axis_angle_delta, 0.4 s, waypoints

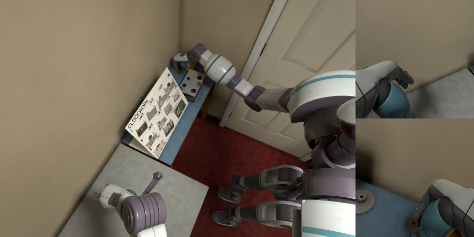R 648 -672 820, 2 -1 -100, 93 -37 2, 8, tips 21 38 152, 24 77 155, 9 56 78. L 595 249 1149, 0 0 -100, -100 0 0, 119, tips 21 14 152, 30 -130 154, 6 -130 154. Base. Camera 403 280 1897, 12 -47 -88, -96 -28 2

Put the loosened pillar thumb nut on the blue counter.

right position: -0.1 0.0 0.8; gripper: 1.1; thumb: 0.0 -0.3 0.0; index: 0.0 0.2 0.0; middle: 0.0 0.0 0.0
left position: 0.0 0.0 0.0; thumb: 0.0 0.0 0.0; index: 0.0 0.0 0.0; middle: 0.0 0.0 0.0
base: 0.0 0.0 0.0
